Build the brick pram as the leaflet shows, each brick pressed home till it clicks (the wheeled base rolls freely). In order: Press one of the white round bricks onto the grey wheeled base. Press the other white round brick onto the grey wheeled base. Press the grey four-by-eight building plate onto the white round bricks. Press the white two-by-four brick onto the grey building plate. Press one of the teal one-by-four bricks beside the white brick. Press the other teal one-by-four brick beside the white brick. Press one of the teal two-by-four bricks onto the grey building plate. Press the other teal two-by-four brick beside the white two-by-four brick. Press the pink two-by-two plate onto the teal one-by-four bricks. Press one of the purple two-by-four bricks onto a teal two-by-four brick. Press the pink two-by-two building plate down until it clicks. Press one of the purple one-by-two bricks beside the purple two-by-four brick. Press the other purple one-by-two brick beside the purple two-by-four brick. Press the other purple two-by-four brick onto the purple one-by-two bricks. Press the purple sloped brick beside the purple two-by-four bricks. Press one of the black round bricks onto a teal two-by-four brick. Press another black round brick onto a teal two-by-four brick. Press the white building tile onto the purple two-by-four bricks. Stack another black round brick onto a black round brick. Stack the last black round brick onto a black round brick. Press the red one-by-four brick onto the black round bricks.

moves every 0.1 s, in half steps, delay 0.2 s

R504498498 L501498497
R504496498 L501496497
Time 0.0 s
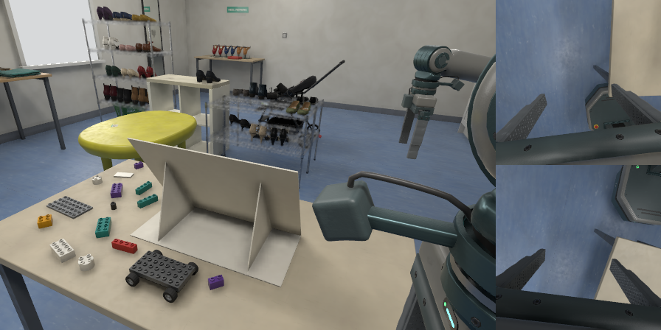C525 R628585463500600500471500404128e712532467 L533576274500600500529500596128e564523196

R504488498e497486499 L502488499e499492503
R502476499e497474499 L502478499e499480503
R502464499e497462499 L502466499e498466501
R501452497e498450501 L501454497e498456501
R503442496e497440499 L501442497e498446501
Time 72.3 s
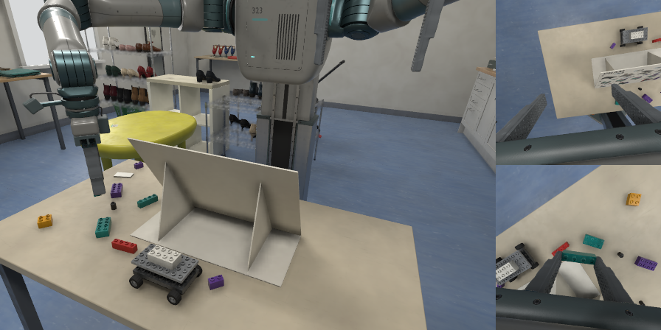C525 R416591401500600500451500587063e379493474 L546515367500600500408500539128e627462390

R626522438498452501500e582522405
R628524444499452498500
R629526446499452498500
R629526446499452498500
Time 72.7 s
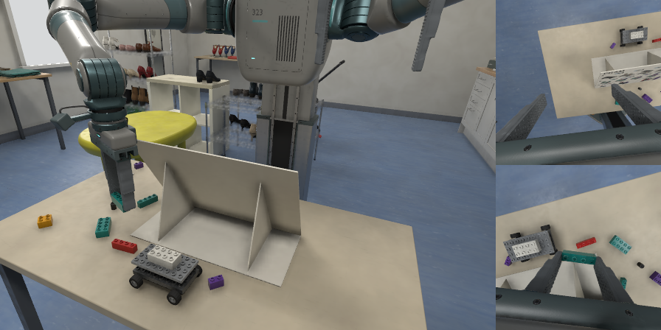C525 R436594389499600500428499569063e391495458 L546515367500600500408500539128e627462390

R625528446500454500500e601534420
R603542455498462501500e592538433
R578552467498472501500e576542450
R544550485497484499500e548538471
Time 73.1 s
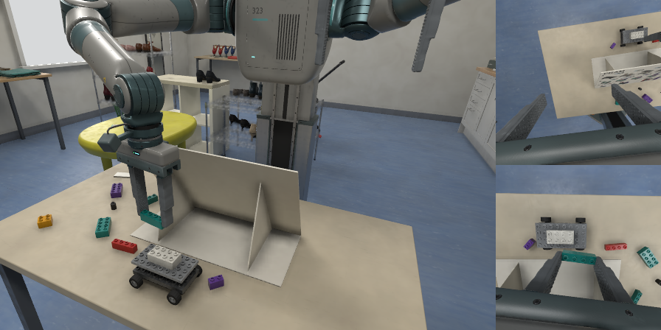C525 R456599380500600501413500549063e406500445 L546515367500600500408500539128e627462390

R520536495e525532487
R504518500e511518495
hold
hold
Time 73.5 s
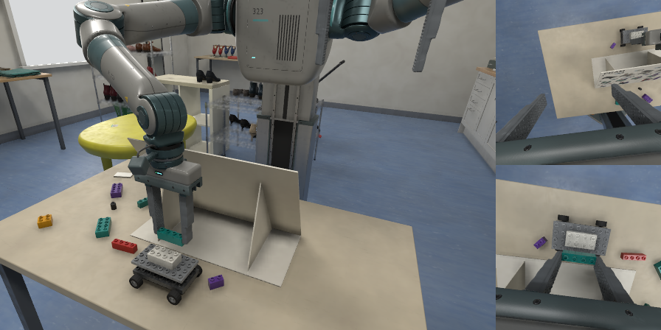C525 R464607377500600500408500540063e415505439 L546515367500600500408500539128e627462390

R501498502
hold
hold
hold
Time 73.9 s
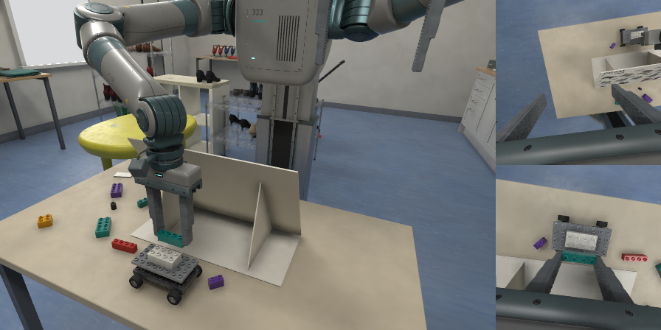C525 R464607377500600500408500540063e415506439 L546515367500600500408500539128e627462390

R497498504
R496498504
hold
hold
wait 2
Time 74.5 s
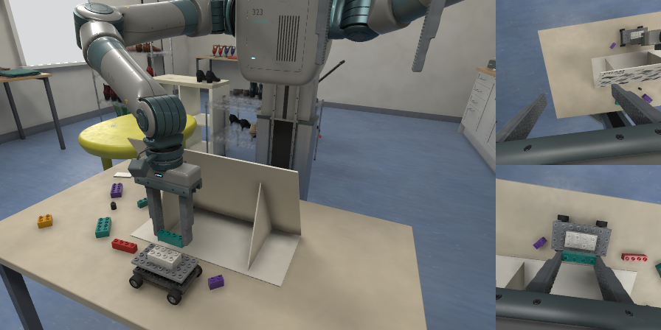C525 R463607377500600500408500540063e415506439 L546515367500600500408500539128e627462390

R498512501500498500500
R498526501
R497532499
R497530499
R497520499
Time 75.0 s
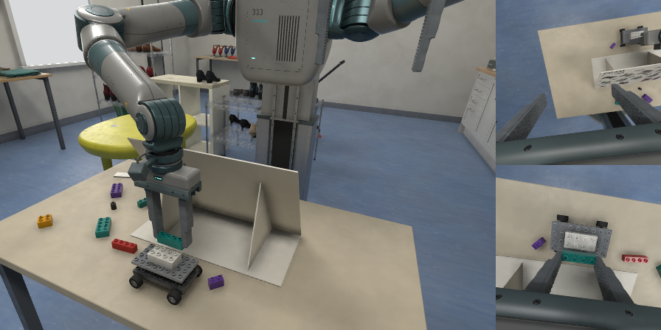C525 R463610377500600500408500539063e415507439 L546515367500600500408500539128e627462390

R498514501
hold
R499506503
R499506503
